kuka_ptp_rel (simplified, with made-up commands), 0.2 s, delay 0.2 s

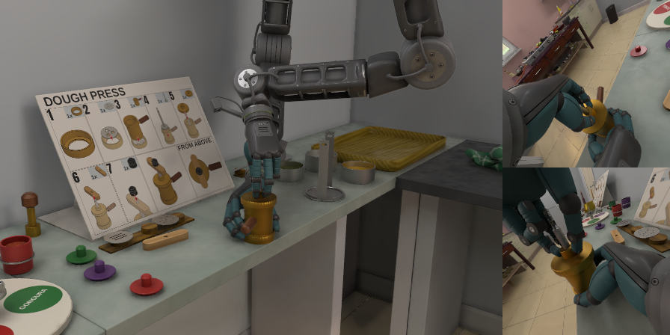R joints 1 9 -72 64 64 13 13, 225 167 781, -14 80 -58, 98 18 0, 57, tips 15 10 125, 23 79 125, 7 86 125, -10 43 56. L joints -27 1 -31 108 -46 -102 116, 226 165 867, -1 1 -100, -4 -100 -1, 16, tips 17 -31 124, 25 -62 125, 6 -62 124, -10 -40 60. Torso joints 557. Base. Camera 530 1165 1215, -27 -92 -28, -96 28 1

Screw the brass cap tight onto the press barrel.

R: PTP_REL {A1 -0.09, A2 0.15, A3 0.11, A4 0.20, A5 0.03, A6 -0.08, A7 -0.12}
R: GRIP(42.6)
L: PTP_REL {A1 -0.50, A2 10.72, A3 -4.47, A4 4.22, A5 2.62, A6 10.71, A7 -10.56}
L: GRIP(1.8)
